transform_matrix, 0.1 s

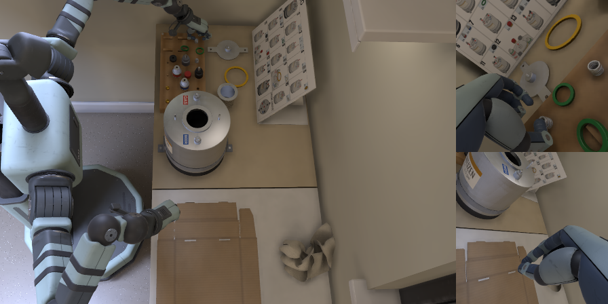R 360 -263 1048, 0 0 -100, 83 56 0, 0, tips 13 37 104, 14 46 105, 5 37 57, -8 35 50. L 548 483 817, 0 -1 -100, -99 13 0, 14, tips 14 -21 90, 14 -57 91, 5 -36 62, -8 -34 56. Base. Camera 372 -599 2264, 14 38 -91, 99 -14 9
right matrix: -0.564 0.826 0.002 0.360 0.826 0.564 -0.002 -0.263 -0.003 0.001 -1.000 1.048; gripper: 0.000; thumb: 0.013 0.037 0.104; index: 0.014 0.046 0.105; middle: 0.005 0.037 0.057; ring: -0.008 0.035 0.050
left matrix: -0.129 -0.992 0.002 0.548 -0.992 0.129 -0.008 0.483 0.007 -0.003 -1.000 0.817; gripper: 0.014; thumb: 0.014 -0.021 0.090; index: 0.014 -0.057 0.091; middle: 0.005 -0.036 0.062; ring: -0.008 -0.034 0.056
base: 0.000 0.000 0.000

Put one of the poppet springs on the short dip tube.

right matrix: -0.564 0.826 0.002 0.360 0.826 0.564 -0.002 -0.263 -0.002 0.000 -1.000 1.048; thumb: 0.013 0.039 0.103; index: 0.014 0.044 0.104
left matrix: -0.129 -0.992 0.002 0.546 -0.992 0.129 -0.008 0.485 0.007 -0.003 -1.000 0.812; thumb: 0.014 -0.020 0.090; index: 0.014 -0.058 0.092; middle: 0.005 -0.037 0.063
